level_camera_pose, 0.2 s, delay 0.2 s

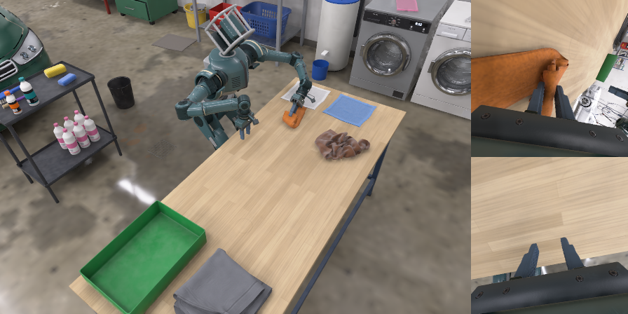R -1 1206 1418, 1 100 0, -59 0 -81, 42. L 285 1307 1706, -45 64 -62, -38 -77 -52, 20. Base. Camera 1350, -3 69 72, 100 4 0
R500802605501600500441500419042 L571827676455564438462423448020 B500500500

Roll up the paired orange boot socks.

R500802604 L573823679459571443458430443029
